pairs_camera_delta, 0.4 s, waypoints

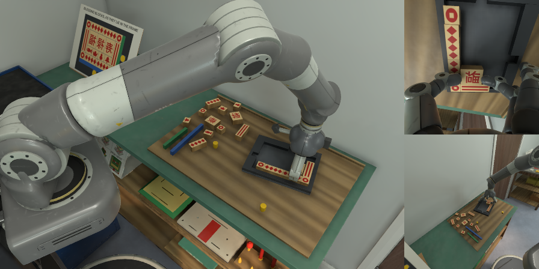R 304 103 997, 2 71 70, 44 -64 63, 39, tips 0 -33 158, 30 108 169, 0 30 160, -30 108 169. Camera 805, 0 -73 -68

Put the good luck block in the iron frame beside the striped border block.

position x=+1 y=+2 z=-2 rotation rx=+0.0 ry=+0.1 rz=+0.0 grip=+4 thumb thumb_x=+0 thumb_y=-3 thumb_z=+0 index index_x=+0 index_y=+0 index_z=+0 middle middle_x=+0 middle_y=+2 middle_z=+0 ring ring_x=+0 ring_y=+0 ring_z=+0
